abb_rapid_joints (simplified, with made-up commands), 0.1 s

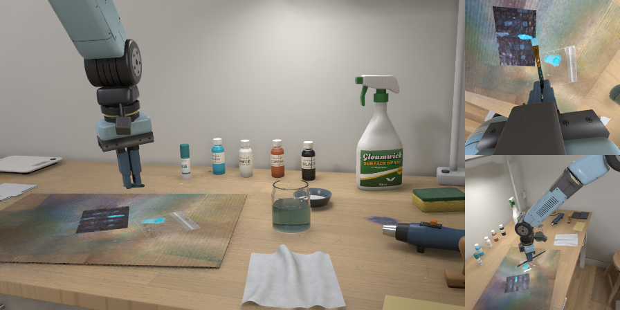R joints -3 40 8 92 -8 42 -30, 888 104 109, 11 2 -99, 69 -72 7, 8. Camera 124 -386 357, 91 34 -23, 34 -94 -5
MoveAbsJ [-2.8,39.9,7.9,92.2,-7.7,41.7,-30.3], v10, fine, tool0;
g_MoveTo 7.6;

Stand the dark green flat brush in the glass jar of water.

MoveAbsJ [-3.0,39.8,6.8,89.8,-9.8,46.4,-31.8], v100, fine, tool0;
g_MoveTo 0.0;
